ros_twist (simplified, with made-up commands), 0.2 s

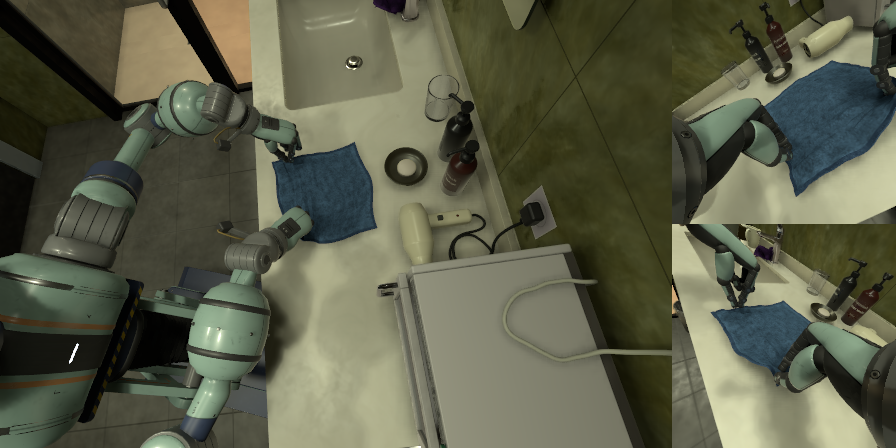R 398 341 41, -20 14 -97, 56 83 0, 0, tips 17 39 123, 17 56 124, 6 45 63, -10 43 55. L 341 518 44, 3 -10 -99, -95 -30 0, 0, tips 14 -38 124, 18 -49 125, 6 -43 72, -10 -40 64. Camera 626 138 774, -17 29 -94, 97 21 -11

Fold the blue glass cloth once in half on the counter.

right_twist: {linear: {x: 0.000, y: 0.000, z: 0.000}, angular: {x: 0.00, y: 0.00, z: 0.00}}
right_gripper: {position: 0.000}
right_thumb: {thumb_x: 0.000, thumb_y: 0.000, thumb_z: 0.000}
right_index: {index_x: 0.000, index_y: 0.000, index_z: 0.000}
right_middle: {middle_x: 0.000, middle_y: 0.000, middle_z: 0.000}
right_ring: {ring_x: 0.000, ring_y: 0.000, ring_z: 0.000}
left_twist: {linear: {x: -0.014, y: -0.001, z: -0.004}, angular: {x: 0.00, y: 0.00, z: 0.00}}
left_gripper: {position: 0.001}
left_thumb: {thumb_x: -0.002, thumb_y: 0.007, thumb_z: -0.002}
left_index: {index_x: 0.000, index_y: 0.000, index_z: 0.000}
left_middle: {middle_x: 0.000, middle_y: 0.000, middle_z: 0.000}
left_ring: {ring_x: 0.000, ring_y: 0.000, ring_z: 0.000}
